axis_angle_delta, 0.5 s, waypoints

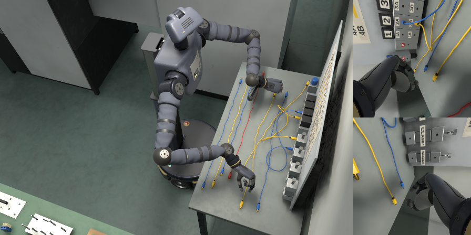R 521 -492 84, 14 -68 -72, 98 17 3, 11, tips 15 28 124, 15 65 125, 6 44 74, -10 40 66, -21 39 60. L 544 163 100, 15 69 -71, -98 21 0, 11, tips 15 -29 124, 15 -65 125, 6 -43 74, -10 -41 66, -22 -39 59. Base. Camera 582 -1163 1689, -27 50 -82, 94 34 -11

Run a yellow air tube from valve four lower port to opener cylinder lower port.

right position: -0.4 -3.9 -3.8; rotation: -0.10 0.13 -0.99 11.6; gripper: 1.1; thumb: 0.0 0.0 0.0; index: 0.0 0.0 0.0; middle: 0.0 0.0 -0.1; ring: 0.0 0.0 0.0; little: 0.0 0.0 0.0
left position: -0.2 1.7 -5.4; rotation: -0.01 0.00 1.00 9.8; gripper: 1.1; thumb: 0.0 0.0 0.0; index: 0.0 0.0 0.0; middle: 0.0 0.0 0.0; ring: 0.0 0.0 -0.1; little: 0.0 0.0 0.0
base: 0.0 0.0 0.0
